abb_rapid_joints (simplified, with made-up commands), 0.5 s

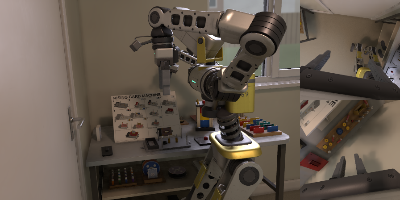R joints 94 127 -66 103 -99 94 -96, 166 -667 1098, 26 -36 -90, 88 -29 38, 26. L joints 7 121 29 120 -45 101 -139, 268 302 1179, 0 0 -100, 0 -100 0, 110. Torso joints 401. Base. Camera 338 1072 1293, -3 -98 -19, -100 4 -6
T_ROB_R: MoveAbsJ [93.8,126.9,-65.8,102.7,-98.9,93.7,-95.9], v10, fine, tool0;
T_ROB_R: g_MoveTo 26.0;
T_ROB_L: MoveAbsJ [7.0,120.7,28.8,119.7,-44.7,101.5,-139.3], v10, fine, tool0;
T_ROB_L: g_MoveTo 110.0;
Set_torso [401.5];
Set_base [0.0,0.0,0.0];

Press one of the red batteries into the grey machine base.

T_ROB_R: MoveAbsJ [90.9,117.5,-88.4,80.9,-92.6,89.7,-83.0], v300, fine, tool0;
T_ROB_L: MoveAbsJ [6.9,121.0,29.2,119.2,-44.4,101.8,-139.4], v10, fine, tool0;
Set_torso [398.3];
Set_base [-0.1,0.0,0.0];
